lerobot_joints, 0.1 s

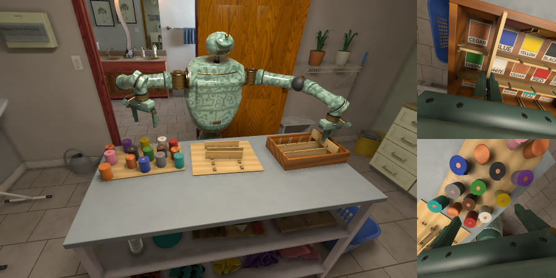R joints 98 89 -72 116 -131 133 -161, 371 -451 1032, -1 0 -100, -65 -76 1, 110. L joints 100 57 -97 57 125 -101 28, 563 518 917, 0 1 -100, -6 -100 -1, 4. Torso joints 279. Base. Camera 1301 -377 1492, -82 23 -53, 25 97 2
{"right_j1.pos": 97.6, "right_j2.pos": 89.3, "right_j3.pos": -71.7, "right_j4.pos": 115.9, "right_j5.pos": -131.5, "right_j6.pos": 132.8, "right_j7.pos": -160.9, "right_grip.pos": 100, "left_j1.pos": 99.7, "left_j2.pos": 56.8, "left_j3.pos": -97.0, "left_j4.pos": 56.8, "left_j5.pos": 125.0, "left_j6.pos": -101.4, "left_j7.pos": 28.0, "left_grip.pos": 4, "t1.pos": 279.2, "forward.pos": 0.0, "left.pos": 0.0, "turn_left.pos": 0.0}

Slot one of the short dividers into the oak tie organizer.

{"right_j1.pos": 97.6, "right_j2.pos": 89.3, "right_j3.pos": -71.7, "right_j4.pos": 115.9, "right_j5.pos": -131.5, "right_j6.pos": 132.8, "right_j7.pos": -160.9, "right_grip.pos": 100, "left_j1.pos": 99.0, "left_j2.pos": 56.7, "left_j3.pos": -96.9, "left_j4.pos": 56.6, "left_j5.pos": 124.6, "left_j6.pos": -100.6, "left_j7.pos": 27.5, "left_grip.pos": 0, "t1.pos": 279.2, "forward.pos": 0.1, "left.pos": 0.0, "turn_left.pos": 0.0}
